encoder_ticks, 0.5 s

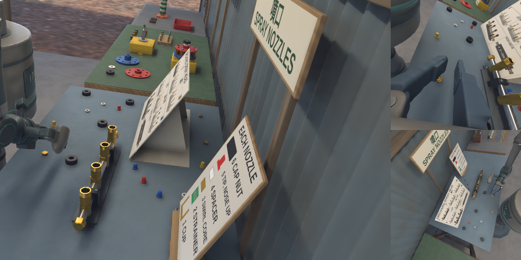R joints 74 70 118 48 53 -16, 238 -184 894, 40 76 -52, 91 -39 14, 19. Torso joints 373. Base. Camera 348 -1113 1460, 29 83 -48, 96 -24 16
2886,2846,3385,2592,2655,1867,19,373,0,0,2048

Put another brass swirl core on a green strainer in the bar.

2901,2873,3369,2577,2642,1863,19,373,0,0,2048
